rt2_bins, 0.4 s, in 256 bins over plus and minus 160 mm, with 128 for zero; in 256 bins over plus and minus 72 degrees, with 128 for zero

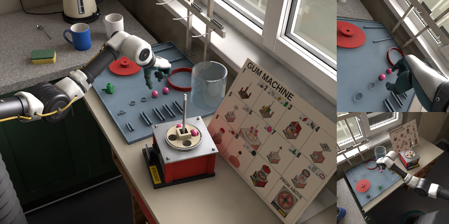R 720 -157 81, 0 -1 -100, 98 19 0, 22, tips 15 21 124, 16 73 125, 6 43 74, -10 40 66, -21 39 60. Base. Camera -37 -1048 969, 51 55 -66, 74 -68 0

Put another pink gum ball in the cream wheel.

0 130 134 117 129 129 128 196 128 128 128 128 128 128 128 128 128 128 128 128 128 128 128 128 128 128
